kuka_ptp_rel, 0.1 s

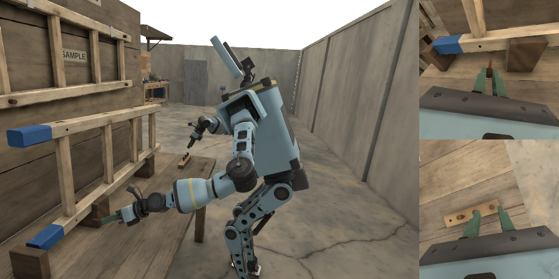R joints 57 36 -44 116 31 -89 47, 514 -188 110, 44 8 -89, 8 -100 -5, 38. L joints -9 58 20 84 -151 4 16, 430 710 83, 86 30 -41, 18 -93 -32, 14. Torso joints 412. Base. Camera -149 1295 620, 32 -91 -27, -94 -34 6

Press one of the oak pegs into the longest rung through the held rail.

R: PTP_REL {A1 0.27, A2 0.15, A3 -0.41, A4 -0.84, A5 0.95, A6 0.06, A7 -1.78}
L: PTP_REL {A1 2.75, A2 0.28, A3 -1.52, A4 -2.90, A5 -1.46, A6 -1.85, A7 -1.67}
L: GRIP(0.0)
